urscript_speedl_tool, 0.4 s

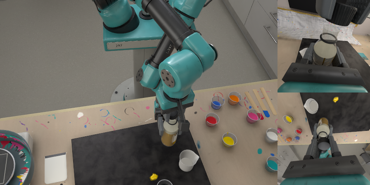R 99 678 433, 1 100 0, -95 1 -31, 33. L 102 772 428, 4 7 -100, -100 -1 -4, 50. Camera 957, 0 80 60, 100 0 0

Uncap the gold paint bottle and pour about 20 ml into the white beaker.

speedl(in_tool([-0.022, 0.109, -0.023, 0.00, 0.00, 0.00]), a=5) # right
rq_move(183) # right
speedl(in_tool([-0.008, -0.022, 0.004, 0.01, -0.18, 0.18]), a=5) # left
rq_move(137) # left
